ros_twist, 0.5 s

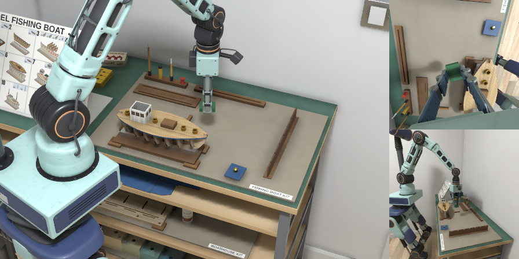R 497 -58 940, 1 0 -100, -80 -60 -1, 33. Camera -630 -931 2017, 60 49 -64, 64 -77 0

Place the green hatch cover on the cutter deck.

twist: {linear: {x: -0.197, y: 0.077, z: 0.030}, angular: {x: -0.01, y: -0.02, z: -0.57}}
gripper: {position: 0.000}
